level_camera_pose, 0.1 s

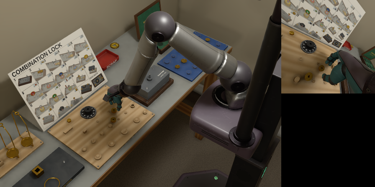R -108 1224 1126, 0 100 0, -56 0 83, 35, tips 15 22 125, 24 72 125, 6 72 125, -10 40 66, -22 39 59. Base. Camera 1272, 0 71 70, 100 0 0
R473806532500600500444500583035t500500500i500500500m500500500r500500500l500500500 B500500500

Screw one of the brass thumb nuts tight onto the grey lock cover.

R472810532500600500444500583034m500499500r500500499
